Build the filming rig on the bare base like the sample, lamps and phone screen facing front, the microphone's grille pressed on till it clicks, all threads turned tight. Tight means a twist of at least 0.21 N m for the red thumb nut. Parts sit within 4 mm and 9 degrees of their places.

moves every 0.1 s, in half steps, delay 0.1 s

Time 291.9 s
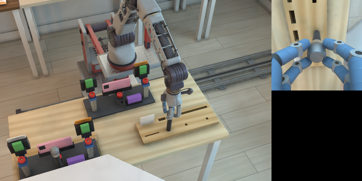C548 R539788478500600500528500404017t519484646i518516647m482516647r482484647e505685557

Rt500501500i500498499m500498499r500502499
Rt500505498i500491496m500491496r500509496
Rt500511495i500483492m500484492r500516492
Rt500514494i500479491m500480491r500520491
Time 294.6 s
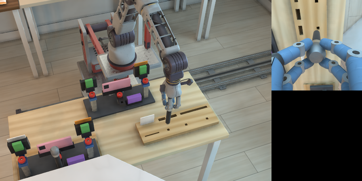C548 R536771481500600500527500404011t519486646i518513646m482510646r482488646e500679565

R420466549501500498500
R407476556
R396484563503502500500
R392490565503502500500
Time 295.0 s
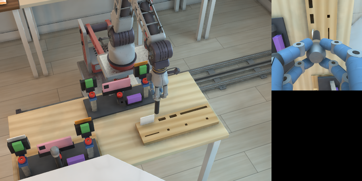C548 R519765491502600500527500404011t519486646i518513646m482510646r482488646e490673579

R389498565
R389502568503502500500
R392508565
R401512559
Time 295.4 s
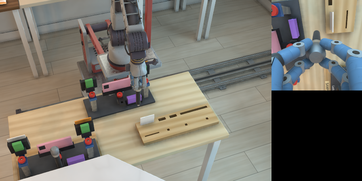C548 R500765503503600501526501403011t519486646i518513646m482510646r482488646e484670590

R423522546502500501500
R445530533
R472532516
R489528507
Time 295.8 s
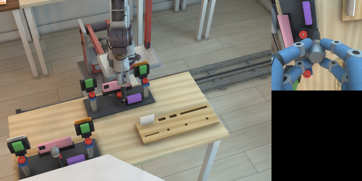C548 R484769513503600502525501403011t519486646i518513646m482510646r482488646e482669599

R498518499
hold
hold
hold
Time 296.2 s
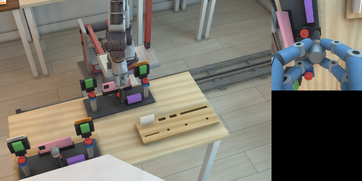C548 R482772513502600502525502403011t519486646i518513646m482510646r482488646e481669598

hold
R500502500
R501502498
R500502497
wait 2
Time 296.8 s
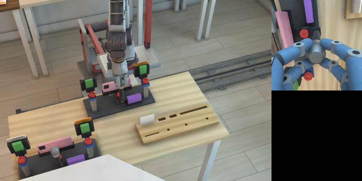C548 R482773513502600502525502403011t519486646i518513646m482510646r482488646e481669597

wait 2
R500502500
R500504500503500500500
R500506500
R500508500
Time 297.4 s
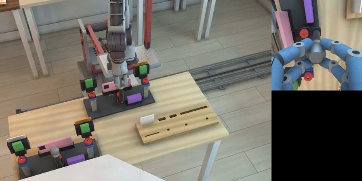C548 R482773513502600503525503403011t519486646i518513646m482510646r482488646e481669597

R500510503
R500510500500498500500
R500510500
R500510500500496500500
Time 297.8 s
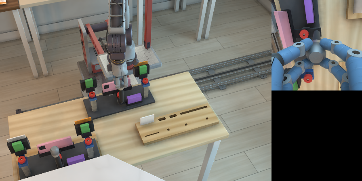C548 R482776513502600504526503403011t519486646i518513646m482510646r482488646e481670595

R502510501500494500500
R500508500
R500506500
hold
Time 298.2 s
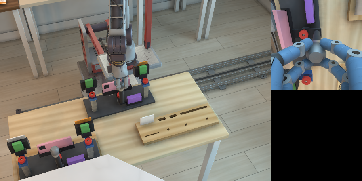C548 R482777513502600504529503404010t519486646i518513646m482510645r482488646e481670595

hold
Rt500497499i500502500m500502500r500498500
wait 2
Rt499496500i500502500m500502500r500498500
Rt499496500
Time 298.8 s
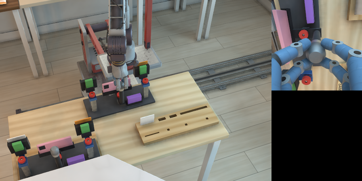C548 R482777513502600504529503404016t520483645i518515646m482512645r482486646e481670595

Rt499495501i500502500m500502500r500498500
Rt500498501
Rt501500501i500502500m500502500r500498500
hold
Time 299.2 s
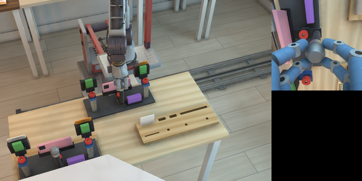C548 R482778513502600504528503404023t519478646i518517646m482514645r482484646e481670595

Rt500501500i500502500m500502500r500498500
Rm500502500r500498500
Ri500502500m500502500r500498500
Ri500502500m500503500r500498500
R500492500i500502500m500504501r500497500
R500478500i500503500m500504501r500497500
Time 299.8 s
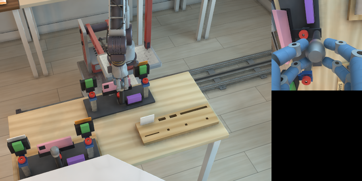C548 R482777513502600504528503404025t519479646i518520646m482518645r482480646e481670595

R500466500r500497500
R500462500i500503500r500497500
R500472500i500503500r500497500
R500486500i500503500r500497500
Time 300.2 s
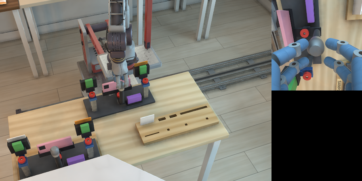C548 R482771513502600504529503404028t519479646i518523647m482521646r482477646e481669598

R500496500i500503500r500496500
Ri500503500r500496500
Ri500503500r500496500
Ri500503500
